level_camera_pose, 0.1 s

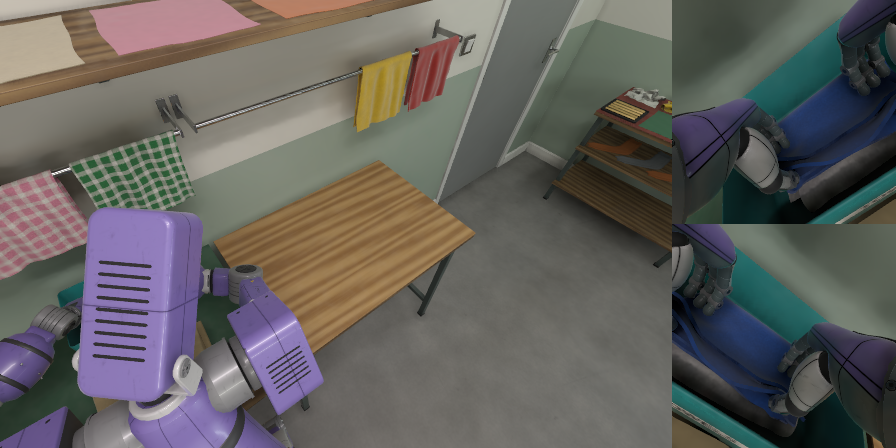R -602 981 531, 1 100 -1, -65 1 76, 34, tips 15 22 125, 21 71 126, 4 72 125, -12 72 122. L -722 981 447, 1 100 0, 55 -1 -84, 34, tips 15 -23 124, 21 -71 125, 4 -72 125, -13 -72 121. Base. Camera 1052, 2 75 66, 100 -2 0
R349745383501600499435501576034t500500500i500500500m500500500r500500500 L320745362501600500555499416034t500500500i500500500m500500500r500500500 B500500500

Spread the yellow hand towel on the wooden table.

R350745382502600497435503576037t500498500i500502500m500502500r500501500 L320745361502600497555497416038t500503500i500498500m500498500r500498500
